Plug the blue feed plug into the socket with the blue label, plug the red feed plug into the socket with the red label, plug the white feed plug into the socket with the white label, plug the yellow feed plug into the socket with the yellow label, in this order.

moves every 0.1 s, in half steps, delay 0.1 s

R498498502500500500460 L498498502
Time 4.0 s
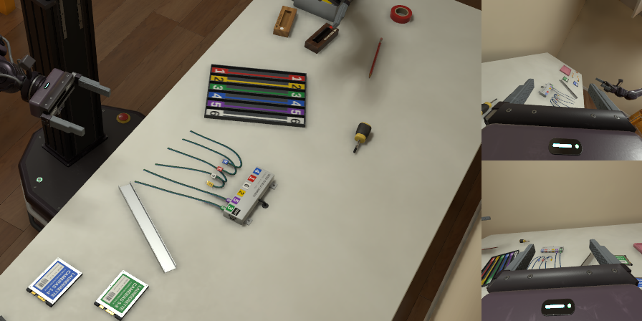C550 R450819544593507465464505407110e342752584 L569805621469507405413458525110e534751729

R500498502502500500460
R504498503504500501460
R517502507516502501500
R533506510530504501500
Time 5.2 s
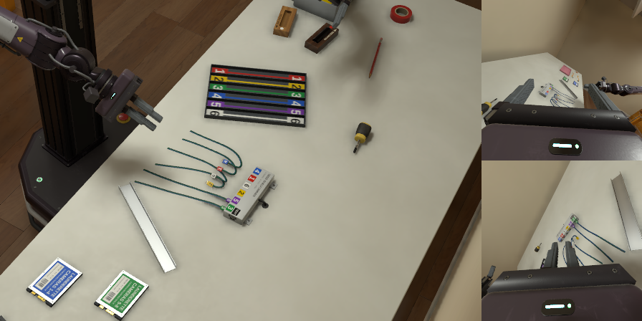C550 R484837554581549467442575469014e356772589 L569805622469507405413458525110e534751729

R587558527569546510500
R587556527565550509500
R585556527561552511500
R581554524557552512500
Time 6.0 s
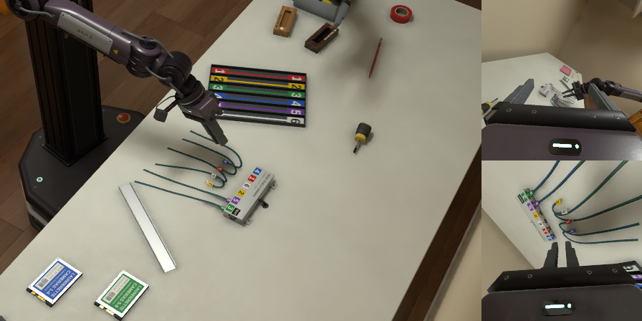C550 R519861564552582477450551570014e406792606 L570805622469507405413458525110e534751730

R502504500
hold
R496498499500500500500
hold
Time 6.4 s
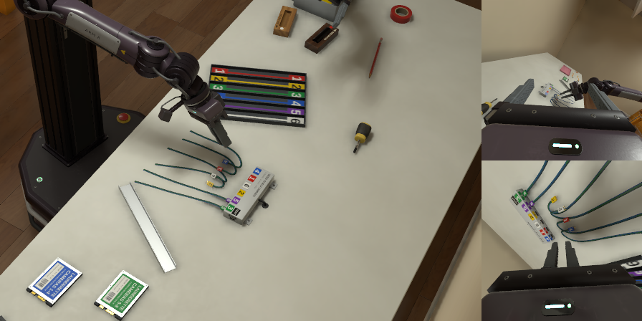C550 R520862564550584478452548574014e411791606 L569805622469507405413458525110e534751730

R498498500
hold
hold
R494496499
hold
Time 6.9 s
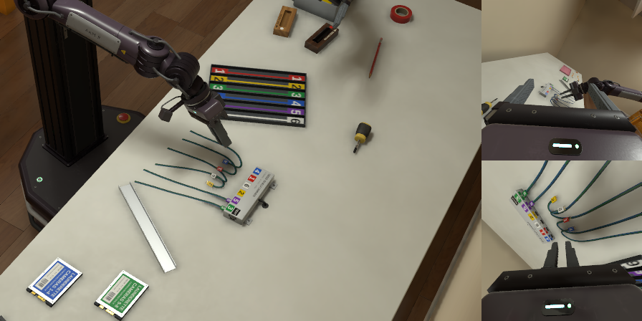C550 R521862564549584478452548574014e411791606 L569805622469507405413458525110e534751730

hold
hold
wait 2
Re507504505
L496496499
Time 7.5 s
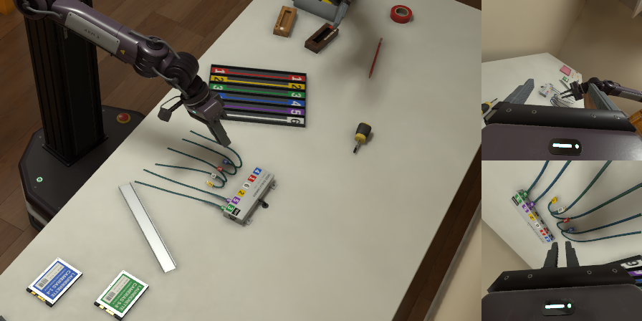C550 R520862564549584478452548574014e410791606 L569805622469507405413458525110e534751730

Re504512501 Le502508500
R498496500e502516498 Le502510502
Re500518498 Le504510503
Re500518498 Le504510503
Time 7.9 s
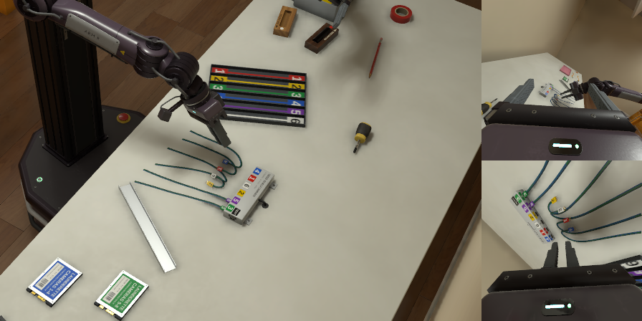C550 R520862564550584478452548574014e410794607 L569805621469507405413458525110e534752731

Re500520500 Le501514504
Re500524500 Le501516504
Re500526500 Le503516507
Re502528500 Le503516507
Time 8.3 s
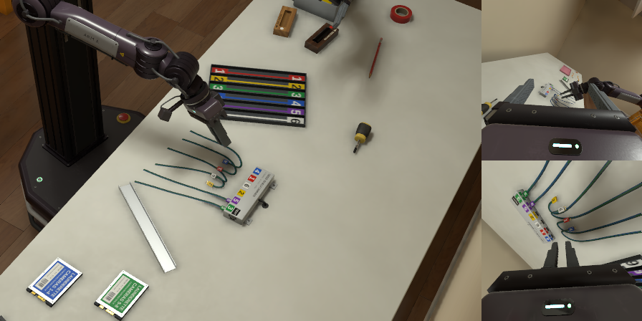C550 R520862564550584478452548574014e409799608 L569805621469507405413458525110e535755733

Re502530500 Le503518507
Re502534500 Le503520509
Re502536498 Le503522509
Re502536498 Le501524508
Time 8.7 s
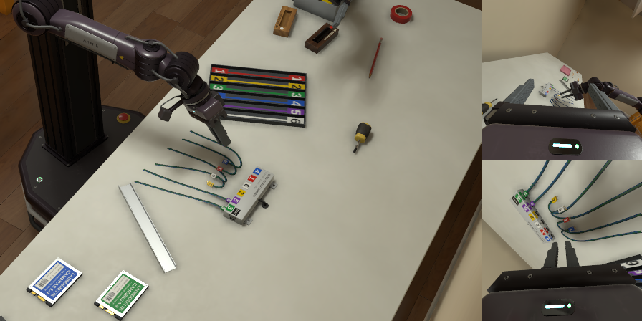C550 R520862564550584478452548574014e408806608 L569805622469507405413458525110e535758736

Re504538501 Le501524508
Re506540501 Le501524508
Re506540501 L496496499e501526508
Re506540499 Le501526508
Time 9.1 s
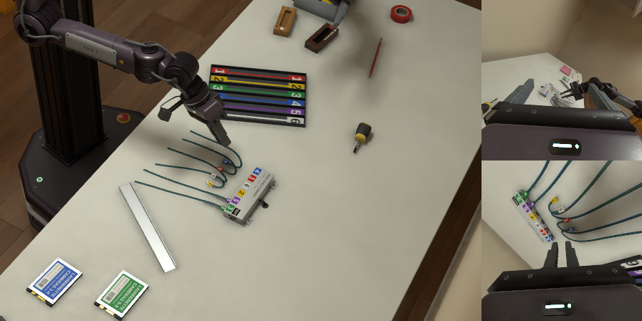C550 R520862564550584478452548574014e408814608 L569805622469507405413458525110e535763739

Re508540499 Le501528506
Re510540500 Le501528506
Re510540500 Le501528506
Re510540500 Le501530506
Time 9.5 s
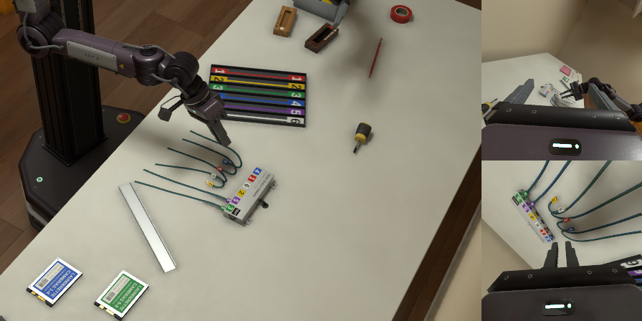C550 R520862564549584478452548574014e408824609 L569805621469507405413458525110e535768741

Re512540500 Le499530504
Re514540500 Le501530504
Re514540500 Le501530504
Re516538501 Le499532504
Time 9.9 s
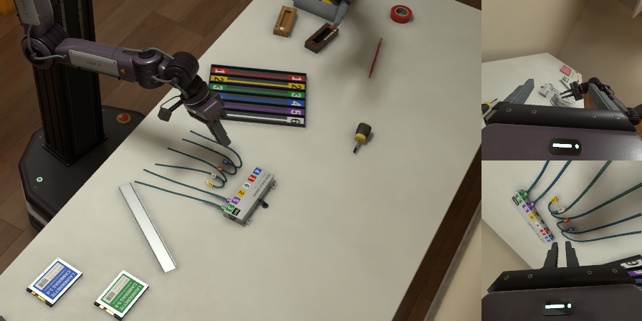C550 R520862564550584478452548574014e410833609 L569805621469507405413458525110e534774743

Re516536499 Le500532502
Re516536499 Le502530502
Re518538499 Le502530502
Re518538499 Le502532502
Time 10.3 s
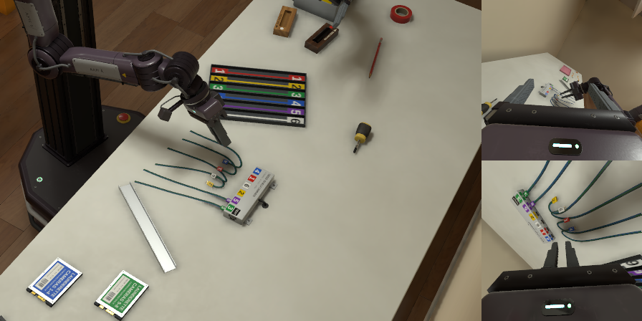C550 R520861564550584478452548574014e413841610 L569805622469507405413458525110e534781745

Re518536499 Le502534500
Re518534499 Le502532500
Re521534497 Le502532500
Re521534497 Le502532498
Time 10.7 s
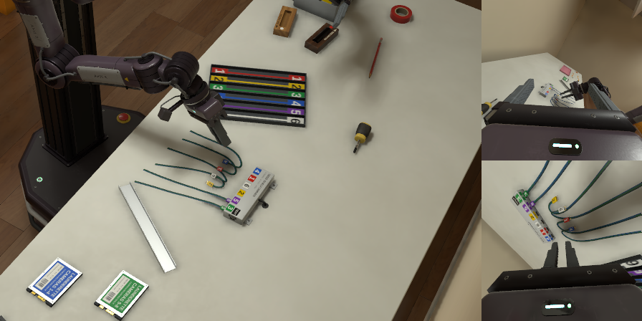C550 R520861564550584478452548574014e416850610 L569805622469507405413458525110e533787746

Re521534497 Le502532498
Re521534496 Le502534498
Re523534496 Le502536498
Re521528496 Le503532496
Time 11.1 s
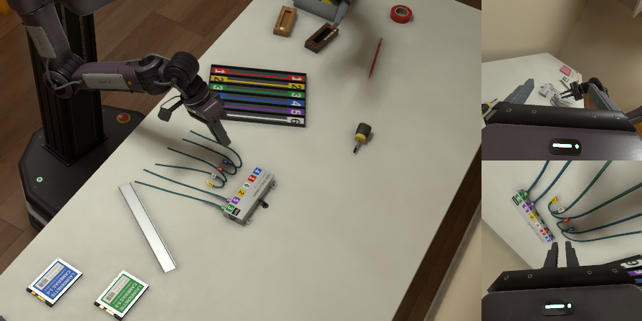C550 R520862564549584478452548574014e420857610 L569805621469507405413458525110e533794747

Re517524495 Le503526496
Re515520496 L496500501e503522496
Re515518496 Le503520496
R498500500e513514496 Le503518494
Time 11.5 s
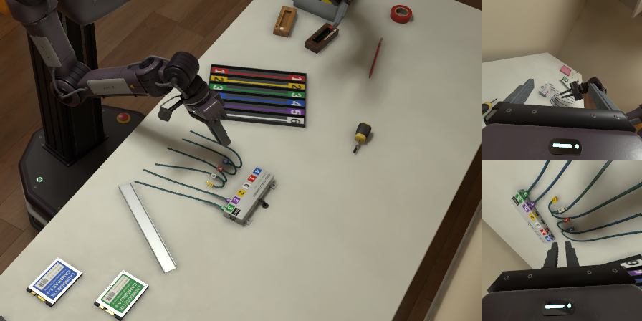C550 R520862564549584478452548574014e424863609 L569805622469507405413458525110e533800747

Re511512496 Le503516494
hold
Re509508497 L496500499e503512494
Le505512495
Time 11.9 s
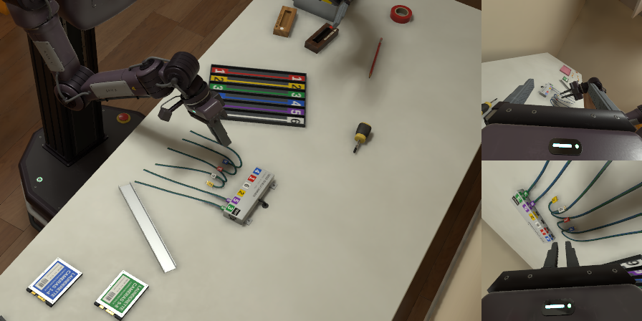C550 R520862564550584478452548574014e425866609 L569805622469507405413458525110e533803747

hold
L498498500
hold
hold
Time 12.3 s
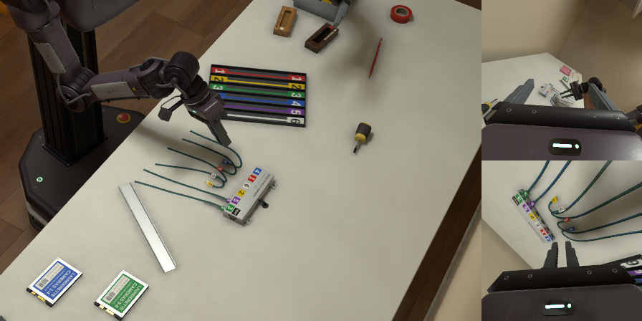C550 R520862564549584478452548574014e426867609 L569805622469507405413458525110e534804747

hold
R498498498498500498500
R499496492495502495500
R502492486491506492500e495502481
R505488485490506490500e494502477
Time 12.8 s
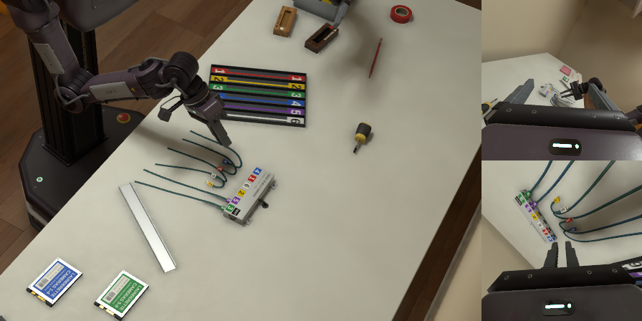C550 R521861563551582475454551573014e425867608 L569805622469507405413458525110e534804747

R506486487488504488500e487500471
R508486491489502484500e483498467
R504492499493500485500e481498466
R499498506496498485500e481496468
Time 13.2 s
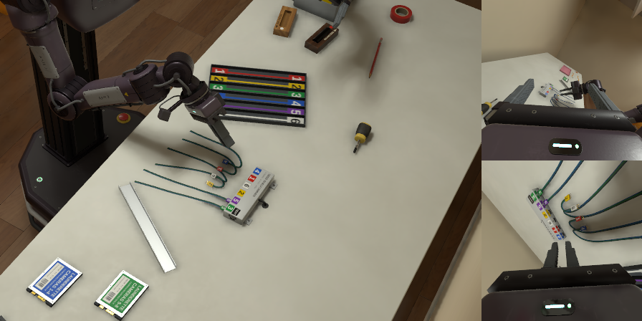C550 R523858560558574466462561569014e422868601 L569805622469507405413458525110e534805747

R494504509500496488500e481496468
R490510510503494492500e484494473
R488512512505494495500e488494478
R486510512e491496482
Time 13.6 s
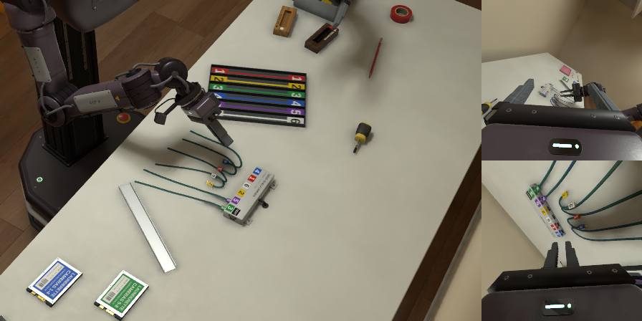C550 R522860563565569468465564568014e417867595 L569805622469507405413458525110e534804747

R488508508502498500500e498498489
R495502503502498500500e503496496
R498500500e502498498
Re502498498
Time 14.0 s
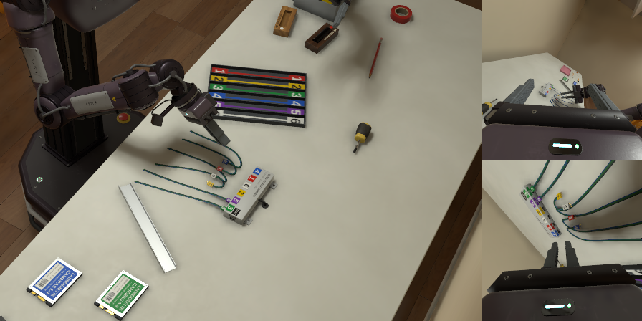C550 R520861564565569470464563569014e416867592 L569805622469507405413458525110e534804747

hold
hold
Re500492478
Re496480451
Re493470434
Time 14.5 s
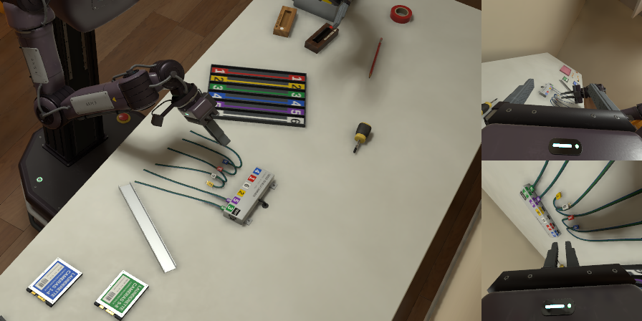C550 R520861564565570470464563569014e415866591 L569805622469507405413458525110e534804747

Re490464429
Re488458427
Re488450427
Re488444429
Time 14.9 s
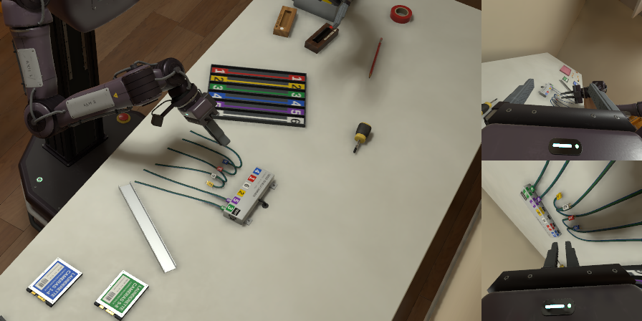C550 R520861564565569470464563569014e413858576 L569805621469507405413458525110e534804747

Re487440433
Re488436437
Re491434444
Re494432450
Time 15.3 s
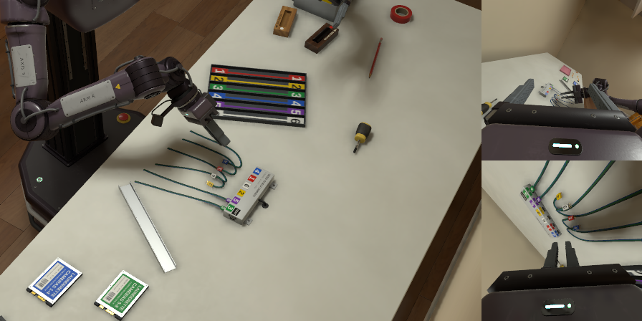C550 R520861564565569470464564569014e410845561 L569805622469507405413458525110e534804747

Re495432457
R496498499e498432463
Re500432467
Re503432472
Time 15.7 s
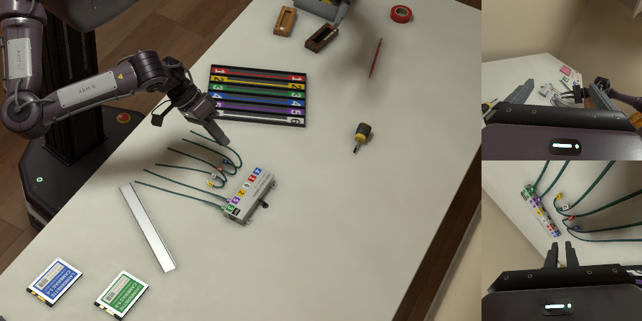C550 R520861564566569470464563569014e408830551 L569805622469507405413458525110e534804747

Re506432477
Re507432481
Re507436485
Re510434490
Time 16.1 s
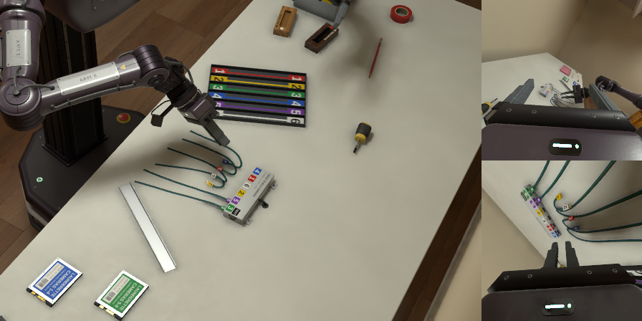C550 R520861564566569470464563569014e409815545 L569805622469507405413458525110e534805747

R496500499e511432494
Re513432496
Re516432501
Re520436503
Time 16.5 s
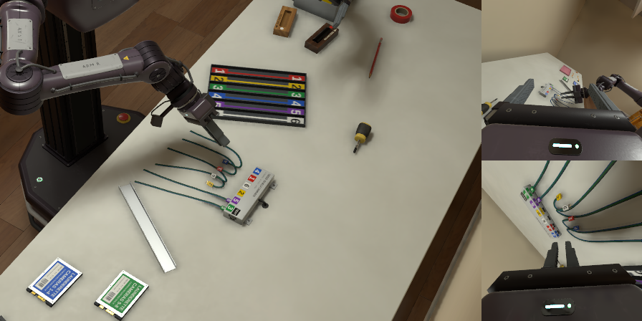C550 R520861564566569470464563569014e411800544 L569805622469507405413458525110e534804747

hold
R496498499
hold
hold
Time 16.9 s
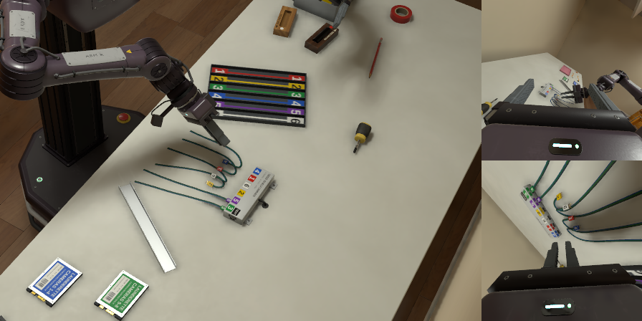C550 R520861564566569470464563569014e413792544 L569805622469507405413458525110e534805747

hold
R498500500506504501500
R498504500514512502500e516494503
R500510498524520504500
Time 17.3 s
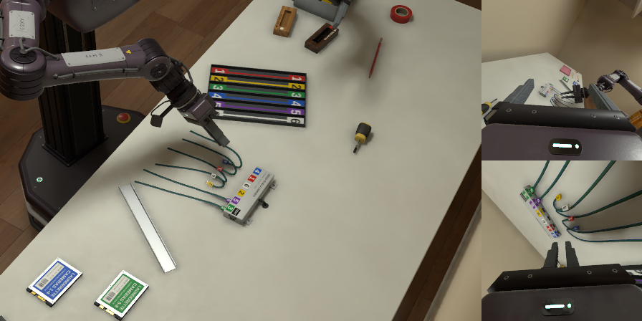C550 R520862564565570471465562570014e413792544 L569805622469507405413458525110e534804747

R502514498532526505500
R500516498535532506500
R500516498537536508500
R500518498537538510500
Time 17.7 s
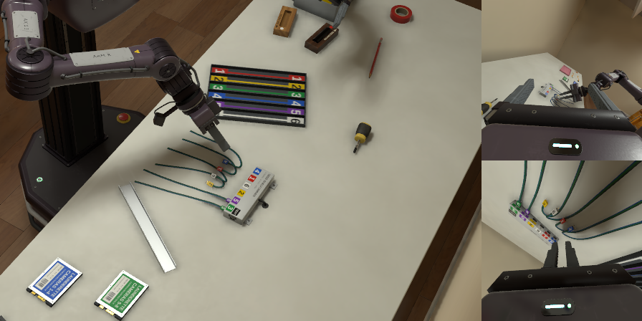C550 R521865563557579476478543588014e417793545 L569805622469507405413458525110e534804747

R500518498537540510500
R500518498535542510500
R500518500532542512500
R500518498530542513500e538506515
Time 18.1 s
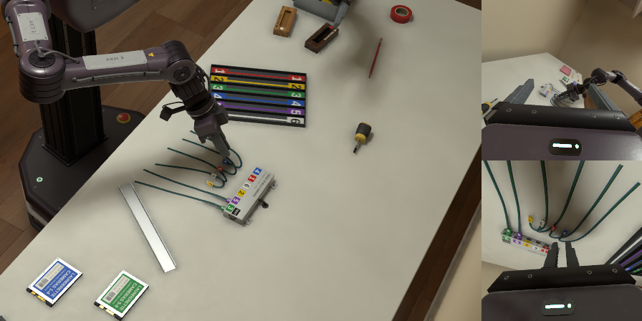C550 R522869563544588484505516599014e423796547 L569805622469507405413458525110e533804747

R500518498530542515500
R500516498526540515500
R498516498522538514500
R500514498516530511500
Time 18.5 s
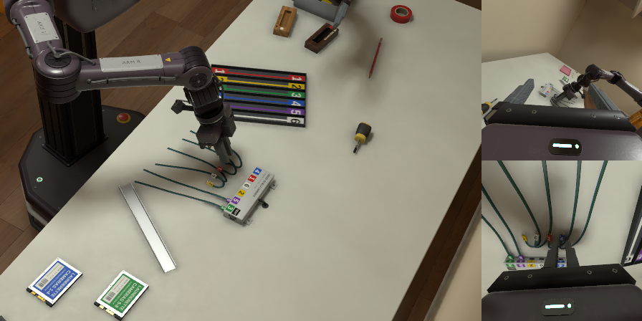C550 R522873563530595493536496593014e431798549 L569805622469507405413458525110e533805747

R500514500511520508500
R500512500
R500508500
R498506498
